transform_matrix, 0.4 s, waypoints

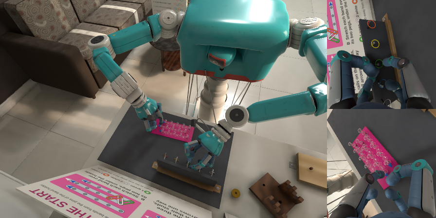R 474 -210 43, 2 50 -86, -4 -86 -50, 6, tips 0 0 123, 20 0 91, 0 19 91, -19 0 91. L 614 -62 56, 68 -53 -50, -73 -40 -56, 14, tips 0 13 121, 19 0 91, 0 -15 123, -19 0 91. Base. Camera 831 -58 649, -56 -21 -80, -27 96 -6
right matrix: 0.999 -0.039 0.017 0.474 -0.043 -0.863 0.503 -0.210 -0.005 -0.504 -0.864 0.043; gripper: 0.006; thumb: 0.000 0.000 0.123; index: 0.020 0.000 0.091; middle: 0.000 0.019 0.091; ring: -0.019 0.000 0.091
left matrix: -0.094 -0.726 0.681 0.614 -0.745 -0.402 -0.532 -0.062 0.661 -0.557 -0.503 0.056; gripper: 0.014; thumb: 0.000 0.013 0.121; index: 0.019 0.000 0.091; middle: 0.000 -0.015 0.123; ring: -0.019 0.000 0.091
base: 0.000 0.000 0.000

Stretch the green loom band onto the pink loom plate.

right matrix: 0.999 -0.047 0.023 0.474 -0.052 -0.863 0.503 -0.210 -0.004 -0.504 -0.864 0.043; gripper: 0.007; middle: 0.000 0.020 0.091
left matrix: -0.094 -0.726 0.681 0.615 -0.745 -0.403 -0.532 -0.062 0.661 -0.557 -0.503 0.056; gripper: 0.000; thumb: 0.000 0.000 0.118; index: 0.019 0.000 0.090; middle: 0.000 -0.006 0.121; ring: -0.019 0.000 0.090
